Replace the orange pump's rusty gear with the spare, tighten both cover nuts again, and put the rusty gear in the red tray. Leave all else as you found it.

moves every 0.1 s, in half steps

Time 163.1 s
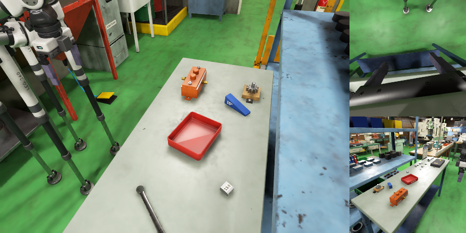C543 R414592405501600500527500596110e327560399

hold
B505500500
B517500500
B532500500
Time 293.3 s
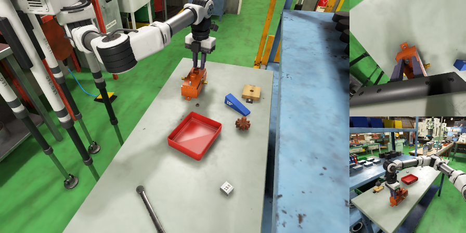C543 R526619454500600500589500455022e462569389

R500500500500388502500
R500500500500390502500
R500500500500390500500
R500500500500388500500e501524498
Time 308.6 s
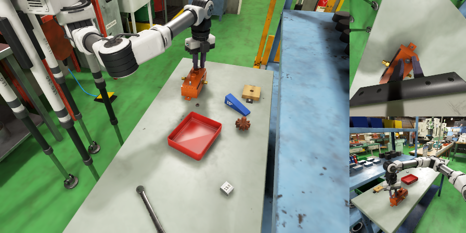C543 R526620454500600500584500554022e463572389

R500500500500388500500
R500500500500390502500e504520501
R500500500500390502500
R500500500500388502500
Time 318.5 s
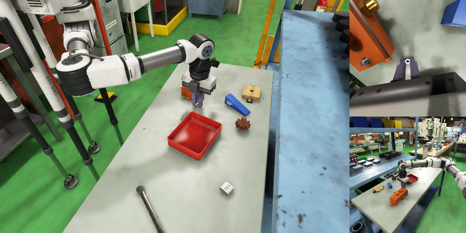C543 R521634409500600500584500445012e437576376

R500500500500500500495
hold
R500500500500500500504
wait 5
R500484500
R500466500
R500440500
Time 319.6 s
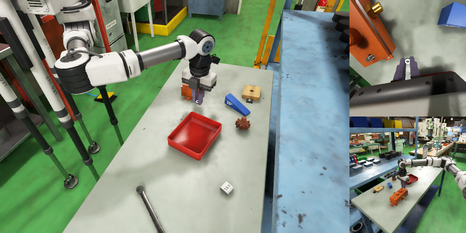C543 R521629409500600500584500445012e437574376

R500422500500496500500
R497422507500480500500
R493436516500460500500e505480505
R492462527500434500500
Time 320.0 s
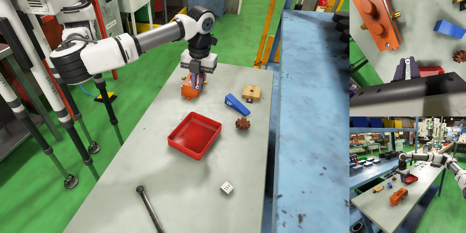C543 R521614412500600500593500464012e437568377

R489484533500412500500
R488494536500404502500
R486498536500402502500e502494501
R486502536500402502500e499480502
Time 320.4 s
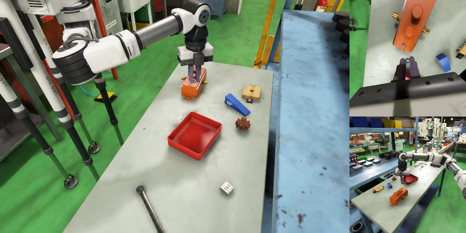C543 R518612419500600500594500534012e438568377

R486502536500402502500
R489504533502410500500
R490510529502422500500
R494516518500450500500
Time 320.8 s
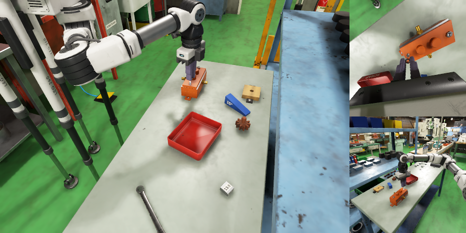C543 R515614426500600500557500582012e439569378

R498520509500478502500
R499516502
R500506500500498500500
hold
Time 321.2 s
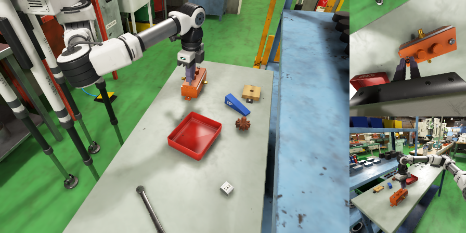C543 R515616427500600500552500585012e440570378

hold
R500502498
R500504498
R500506500
R500508500
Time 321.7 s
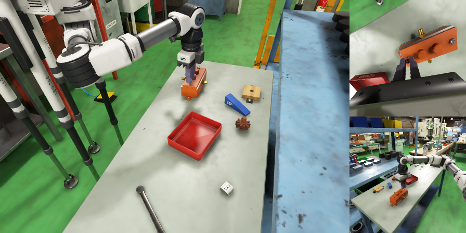C543 R515617426500600500552500585012e440571377

R500510500
R500510500
R500508500
R500504500
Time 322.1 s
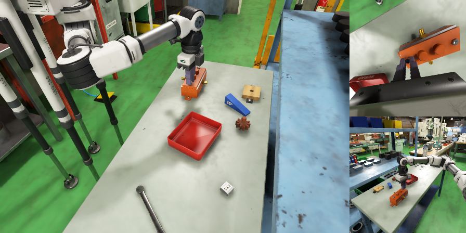C543 R515619426500600500552500585012e440572377

hold
hold
R500502502500542500500
R500502502500584498500
R500502502500604498500
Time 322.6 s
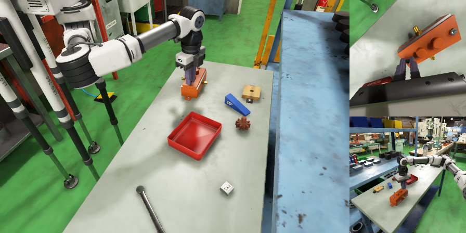C543 R515619426500600500575500566012e439570377

R500502502500608500500
R500502502500610500500
R500502502500612500500
R500502502500612500500
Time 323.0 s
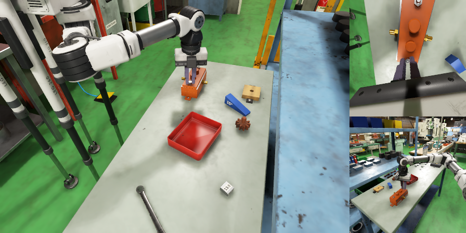C543 R515619426500600500600500491012e439566378

R500502502500612498500
R500502502500610498500
R500502502500610500500e499486502
R500502502500612500500
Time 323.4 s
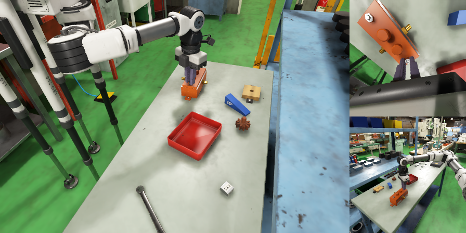C543 R515619426500600500561500421012e438561379

R500502502500612500500
R500502502500612498500
R500502502500612498500
R500502500500610500500
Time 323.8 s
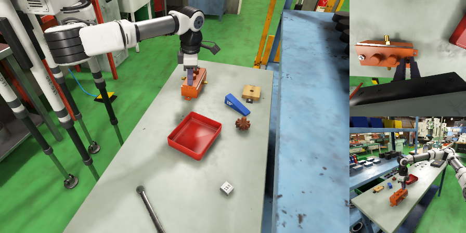C543 R515619426501600500483500401012e437555380

R500502500500610500500
R500502500500612500500e500496502
R500502502498612500500e504506499
R500502502500612500500e502500501
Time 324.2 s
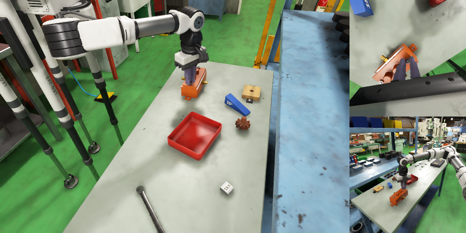C543 R515619426500600500416500445012e437553381

R500502500500610500500e502504500
R500502500500606500500e500500500
R500502500500596500510
R500502500500560500500
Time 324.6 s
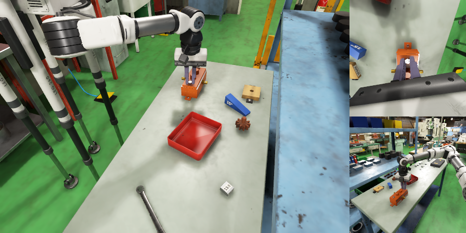C543 R515619426500600500402500519012e437551381

R500502500498522500500
hold
hold
hold
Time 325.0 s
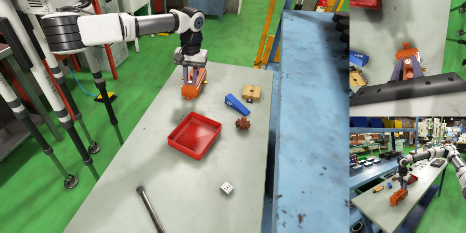C543 R515619426500600500404500529022e437550382

R500500500500494500500
R500500500502460500500
R500498500502424500500e500528490
R500498500500402500500
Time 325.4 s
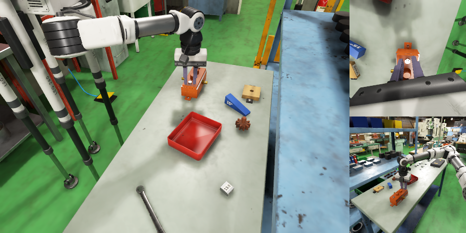C543 R515619426500600500400500501022e437553381

R502500500500392500500
R500500500500390500500
R500500500500390500500
R500500500500388500500
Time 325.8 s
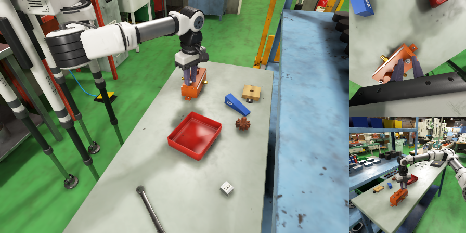C543 R515619426501600500430500429022e437559379

R500500500500388502500e507532494
R500500500500388502500
R500502500500388500500
R500500500500390500500
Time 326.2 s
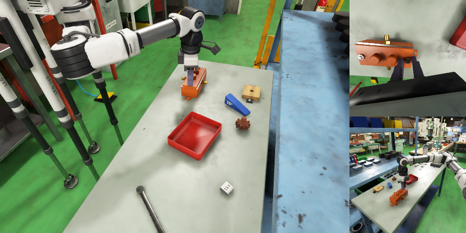C543 R515619426500600500505500400022e439565378

R500500500500390500500
R500500502500388502500
R500500500500388502500
R502500500502388500500
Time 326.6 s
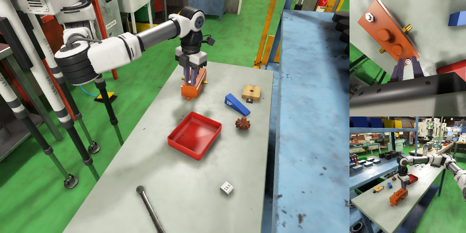C543 R515619426500600500577500436022e439569378

R500500500502390500500
R500500500500390500500
R500500500500388500500e506522501
R500500500500388502500
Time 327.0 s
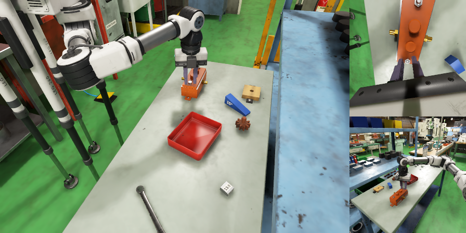C543 R515619426501600500599499513022e440573377

R500500500500388502500
R500500500500388500500e498488500
R500502500500390500500e496478501
R500500500500390500500
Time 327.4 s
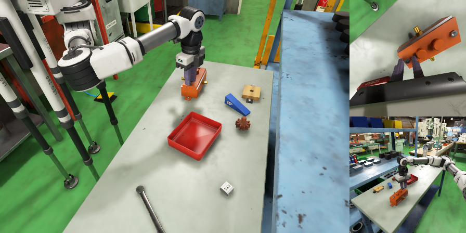C543 R515619426500600500558500581022e440572377

R500500500500390502500
R500500500500394502500
R500500500500408500500
R500500500500444500500
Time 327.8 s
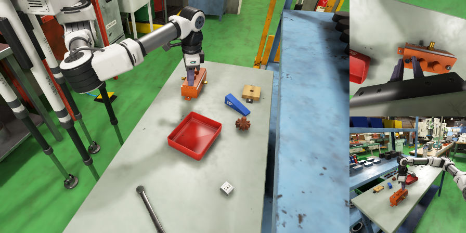C543 R515619426500600500486500599022e440575377

R500500500500480500500
R500500500
R500500500500500500487
hold
hold
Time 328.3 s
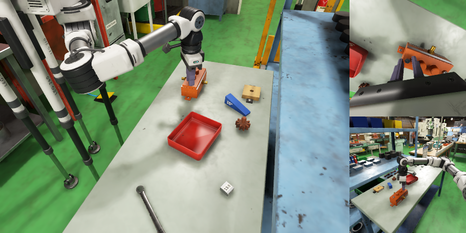C543 R515619426500600500477500597022e440575377

hold
hold
R498500500500500500495
hold
hold
R498500500500500500504
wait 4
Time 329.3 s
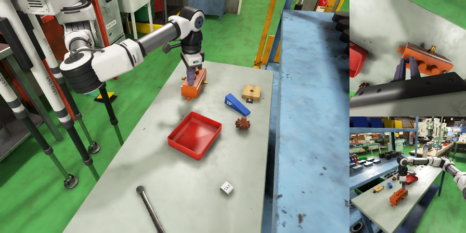C543 R515619426501600500477500597012e440575377

hold
R498500500500538500500
R498500500500580500500
R498500500500602500500
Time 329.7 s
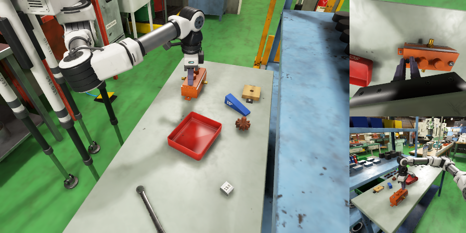C543 R515619426501600500514500599012e440574377

R498500500500608500500
R498500500500612500500
R499500502500612500500
R499500502500612500500
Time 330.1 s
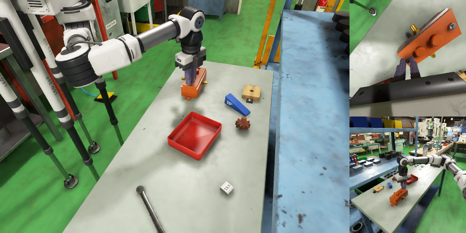C543 R515619426500600499581500558012e439570377

R499500502500612500500e498488500
R499500502500614500500
R500500502500614498500
R500500502500612498500
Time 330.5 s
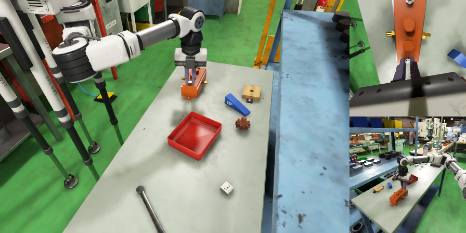C543 R515619426500600499598500479012e439566378

R500500502500612498500
R501500504500612498500
R500500502500612498500
R502500501500610498500
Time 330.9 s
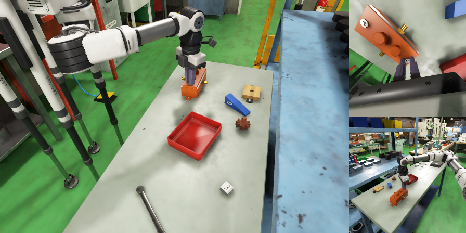C543 R515619426500600500551500414012e438561378

R502500501500610498500
R502500501500612498500
R502500501500612498500
R502500501500612498500
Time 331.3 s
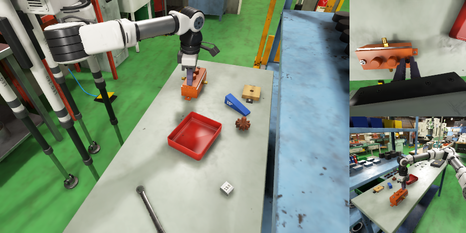C543 R515619426500600500471500404012e437555380

R502500501500612498500
R502500500500612500500e500502500
R502500500500610500500e501510498
R502500500498610499500
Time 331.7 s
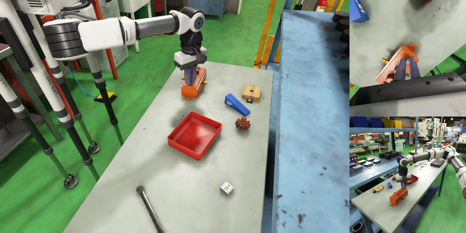C543 R515619426500600500410500456012e437553381

R502500500498610499500e500500500
R502500500498606500500e501512496
R500500500500592500510
R500500500500556500500
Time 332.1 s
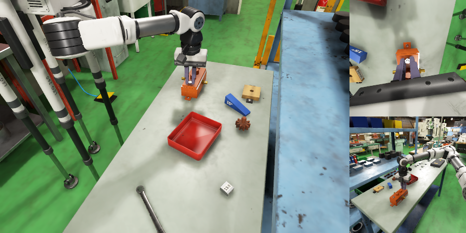C543 R515619426500600500403500525012e437552381

R500500498500522500500
hold
hold
hold
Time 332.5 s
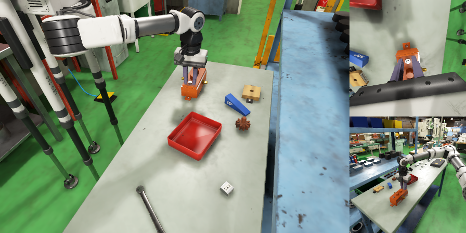C543 R515619426500600500404500529022e437552381

R500500500500492500500
R500500500500460500500
R500500500500424500500
R500500502500402500500
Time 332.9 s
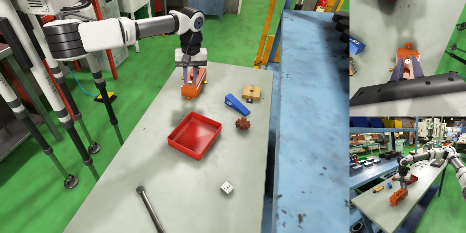C543 R515619426500600500400500492022e437554380

R500500500500394500500
R500500500500390500500
R500500500500388502500
R500500500500388502500
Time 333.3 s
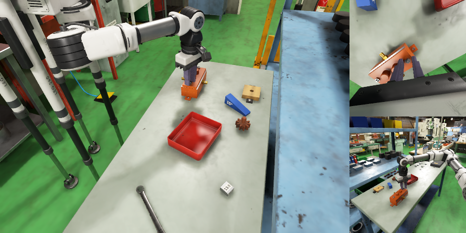C543 R515619426500600500438500422022e438559379

R500502500500388500500
R502500500502388500500e503532493
R500500500500390502500
R500500500500390500500
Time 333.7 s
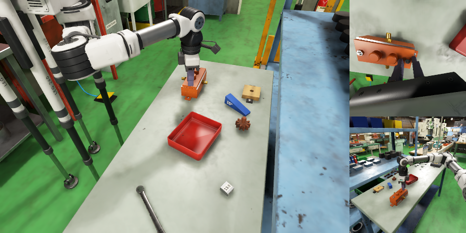C543 R515619426500600500515500401022e439565378

R500500500500388500500
R500500500500388502500
R500500500500388502500
R500500500502388500500
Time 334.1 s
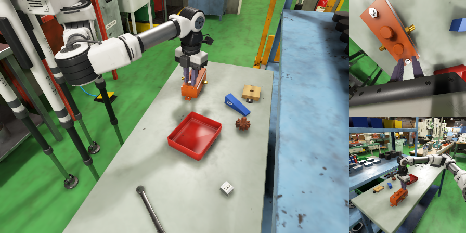C543 R515619426500600500583500444022e439569378

R500500500502390500500
R500500500500390500500
R500500502500388500500e506520501
R500500502500388502500
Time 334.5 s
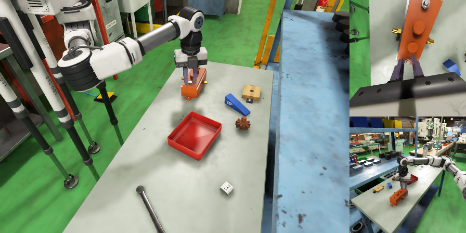C543 R515619426500600500597500523022e440573377

R500500500500388502500
R500500500500388500500e498488500
R500502498500390500500e496480501
R500500498500390500500
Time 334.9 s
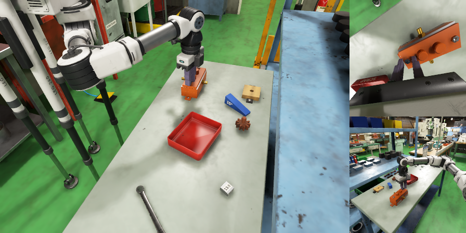C543 R515620426500600500550500587022e440572377

R500500500500390502500
R500500500500394502500
R502500500500408500500
R500500500500444500500
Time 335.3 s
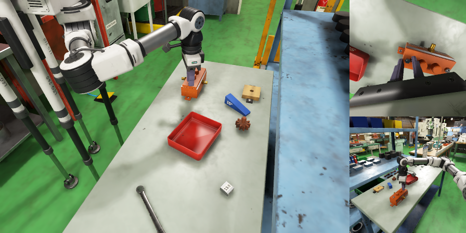C543 R515619426500600500481500598022e440575377

hold
R500500500500496500500
R500500500500500500487
hold
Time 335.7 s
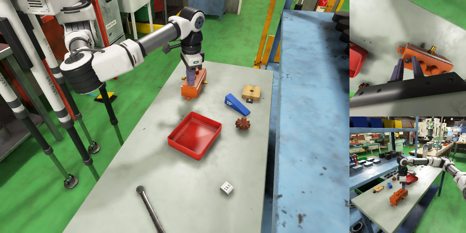C543 R515619426500600500477500597022e440575377

hold
hold
hold
R500500500500500500495
hold
R500500500500500500504
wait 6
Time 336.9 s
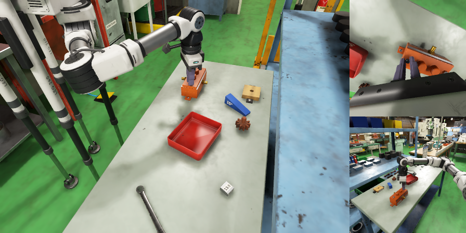C543 R515619426500600500477500597012e440575377

R500500500500538500500
R500500500500580500500
R500500500500602500500
R500500500500606498500
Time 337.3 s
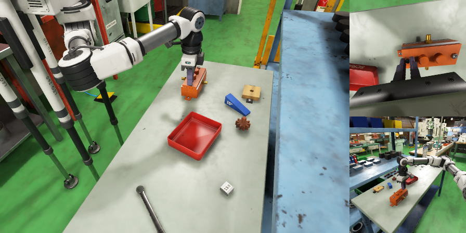C543 R515619426500600500534500594012e440573377

R500500500500610498500
R500500502500612500500
R500500502500612500500
R500500502500610500500e498488500
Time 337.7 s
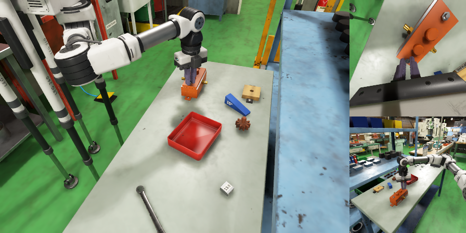C543 R515619426500600500592500539012e439569377

R500500502500610498500
R500500502500612498500
R500500502500612500500
R500500502500610500500
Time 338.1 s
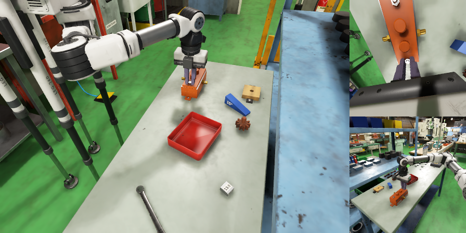C543 R515620426500600500591500459012e439565378

R500500502500610498500
R500500502500612498500
R500500502500612500500
R500500502500612500500
